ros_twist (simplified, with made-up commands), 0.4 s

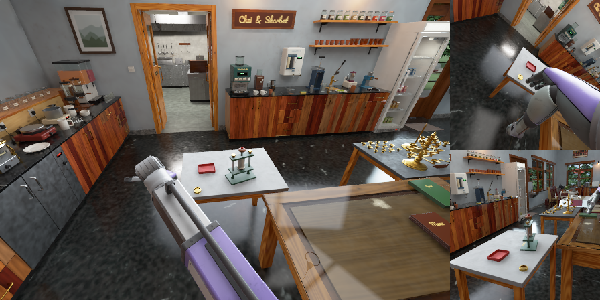R 629 398 399, 0 0 -100, 100 0 0, 93, tips 15 -10 122, 21 103 119, 4 105 123, -13 105 119, -28 101 98. Base. Head -2 31. Camera 46 169 946, 86 -3 -51, -4 -100 0

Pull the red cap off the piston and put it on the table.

twist: {linear: {x: -0.005, y: -0.002, z: 0.003}, angular: {x: 0.00, y: 0.00, z: 0.00}}
gripper: {position: 0.093}
thumb: {thumb_x: 0.000, thumb_y: 0.000, thumb_z: 0.000}
index: {index_x: 0.000, index_y: 0.000, index_z: 0.000}
middle: {middle_x: 0.000, middle_y: 0.000, middle_z: 0.000}
ring: {ring_x: 0.000, ring_y: 0.000, ring_z: 0.000}
little: {little_x: 0.000, little_y: 0.000, little_z: 0.000}
cmd_vel: {linear: {x: 0.059, y: 0.036}, angular: {z: 0.000}}
head: {pan: 0.00, tilt: 0.00}
